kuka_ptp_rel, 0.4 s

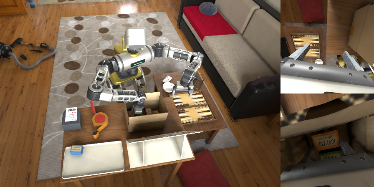R joints 108 37 -115 117 -82 84 6, 361 -168 74, -7 -20 -98, -94 34 0, 74. L joints 91 43 -75 103 94 -105 30, 434 178 176, 0 0 -100, -51 -86 0, 109. Torso joints 304. Base. Camera 1025 -552 1215, -54 35 -76, 50 86 4

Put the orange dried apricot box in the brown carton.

R: PTP_REL {A1 -0.57, A2 0.09, A3 -0.36, A4 0.11, A5 -0.74, A6 -0.50, A7 0.14}
R: GRIP(88.4)
